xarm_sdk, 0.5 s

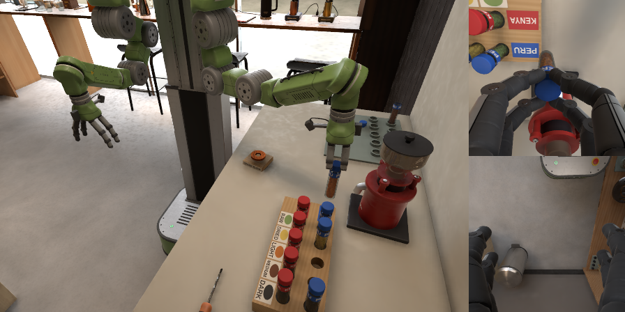R 339 -190 159, 0 0 -100, 0 100 0, 126, tips 18 -74 147, 18 74 147, -18 74 147, -18 -74 147. L 292 638 203, -1 9 -100, -100 1 1, 3, tips 20 9 145, 18 -9 146, -18 -8 145, -18 10 145. Base. Camera 964 590 711, -74 -29 -61, -34 94 -3
right.set_servo_cartesian([338.7, -189.6, 159.1, -179.9, -0.1, 180.0])
right.set_gripper_position(850)
right.move_thumb(18.4, -73.8, 146.7)
right.move_index(18.4, 73.6, 146.7)
right.move_middle(-18.4, 73.6, 146.7)
right.move_ring(-18.4, -73.6, 146.7)
left.set_servo_cartesian([292.0, 638.2, 202.5, 179.5, 5.4, -90.6])
left.set_gripper_position(20)
left.move_thumb(19.9, 9.5, 145.1)
left.move_index(18.4, -9.4, 145.7)
left.move_middle(-18.4, -8.0, 144.8)
left.move_ring(-18.4, 10.4, 145.4)
base.move(0.0, 0.0, 0.0)

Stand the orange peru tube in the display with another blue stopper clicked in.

right.set_servo_cartesian([338.8, -189.5, 159.2, -179.9, -0.1, 180.0])
left.set_servo_cartesian([385.8, 684.3, 277.1, 179.9, 5.6, -91.9])
left.set_gripper_position(0)
left.move_thumb(18.7, 1.4, 141.6)
left.move_index(18.4, 6.5, 137.6)
left.move_middle(-18.4, 5.7, 137.9)
left.move_ring(-18.4, -4.7, 138.6)
base.move(-0.1, -0.1, 0.0)
